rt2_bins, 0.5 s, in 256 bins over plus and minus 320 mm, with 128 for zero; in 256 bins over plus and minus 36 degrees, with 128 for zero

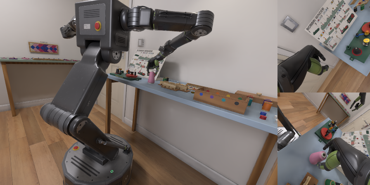R 316 -222 888, 0 0 -100, 8 100 0, 33, tips 15 14 124, 15 80 126, 6 43 74, -10 40 66, -21 39 60. L 445 302 1015, 1 0 -100, -77 64 -1, 9, tips 15 -30 125, 15 -64 126, 6 -43 74, -10 -40 66, -22 -39 59. Base. Camera -595 -603 1005, 85 45 -28, 49 -87 9

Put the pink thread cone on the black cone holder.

0 128 128 127 128 128 128 172 128 129 128 128 127 128 128 128 128 128 128 128 128 128 128 128 128 128 128 128 128 232 128 128 128 128 128 128 128 128 128 128 128 128 128 128 128 128 128 128
